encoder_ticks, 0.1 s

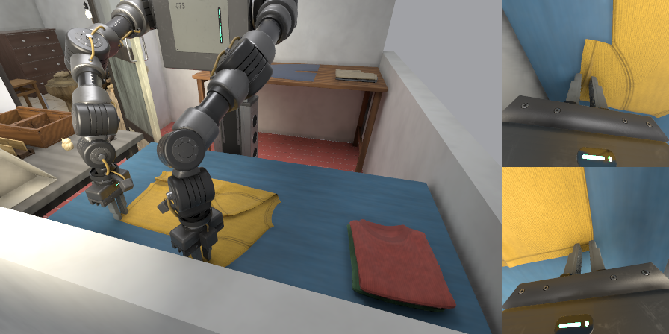R joints 79 -8 -127 45 -56 16 59, 600 -57 15, 0 0 -100, 100 4 0, 16. L joints 78 6 -129 32 -55 25 19, 659 247 15, 0 0 -100, -94 33 -1, 16. Torso joints 774. Base. Camera 989 496 527, -79 -29 -54, -34 94 -1
2952,1961,605,2565,1407,2226,2717,16,2933,2116,583,2413,1420,2332,2266,16,774,0,0,2048

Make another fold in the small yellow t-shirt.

2952,1964,607,2572,1407,2220,2720,14,2936,2128,596,2438,1418,2313,2268,14,774,0,0,2048
